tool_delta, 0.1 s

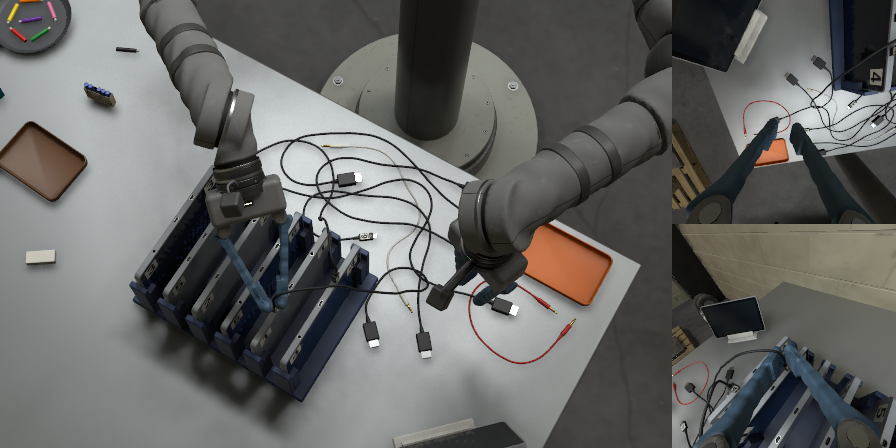R -116 1412 438, 23 55 -80, -97 3 -25, 3. L 156 1424 462, 0 100 0, -62 0 79, 20. Camera 2444, -2 93 36, 100 2 0

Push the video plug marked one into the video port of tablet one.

R505500496490501508497 L500500500
